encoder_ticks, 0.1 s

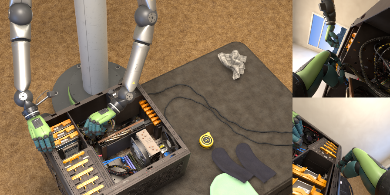R joints 36 6 -21 30 102 -23 -93, 704 -129 678, 37 24 -90, 78 44 44, 0, tips 11 46 120, 23 46 124, 4 54 126, -13 51 122, -27 53 110. L joints 35 6 -57 26 -14 29 13, 633 30 635, 62 -21 -76, -26 85 -45, 6, tips 18 -31 107, 18 -60 109, 6 -45 63, -10 -42 56, -22 -42 51. Camera 1533 134 2211, -57 6 -82, 3 100 5
2457,2117,1810,2386,3211,1789,986,0,11,46,120,23,46,124,4,54,126,-13,51,122,-27,53,110,2446,2115,1395,2347,1893,2380,2199,6,18,-31,107,18,-60,109,6,-45,63,-10,-42,56,-22,-42,51

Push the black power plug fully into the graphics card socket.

2458,2117,1811,2385,3211,1789,985,0,11,45,120,23,49,125,4,51,125,-13,51,122,-27,53,109,2444,2136,1367,2407,1882,2301,2237,0,20,-50,96,22,-42,97,6,-45,63,-10,-44,55,-21,-42,51
